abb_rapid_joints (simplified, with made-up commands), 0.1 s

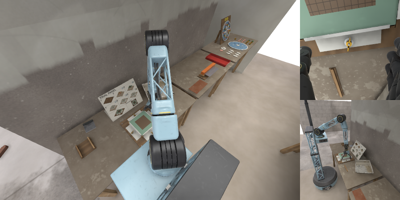R joints 38 55 0 120 -15 3 -13, 467 -325 92, 1 -3 -100, 98 -19 2, 152, tips 0 -89 177, 30 92 178, 0 87 179, -30 91 178. Torso joints 784. Base. Head -43 50. Camera -3 151 1081, 47 -44 -77, -68 -73 0
MoveAbsJ [37.8,55.0,-0.3,120.3,-14.6,3.2,-12.6], v10, fine, tool0;
g_MoveTo 152.3;
Set_thumb [0.0,-89.3,177.1];
Set_index [30.3,91.9,177.6];
Set_middle [0.0,86.8,178.8];
Set_ring [-30.3,90.9,177.7];
Set_torso [784.2];
Set_base [0.0,0.0,0.0];
Set_head [-42.9,50.0];

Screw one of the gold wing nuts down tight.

MoveAbsJ [38.9,54.3,0.7,120.3,-14.8,3.4,-13.1], v50, fine, tool0;
g_MoveTo 151.8;
Set_thumb [0.0,-92.7,175.7];
Set_index [30.3,91.0,178.1];
Set_middle [0.0,90.3,177.7];
Set_ring [-30.3,90.8,177.9];
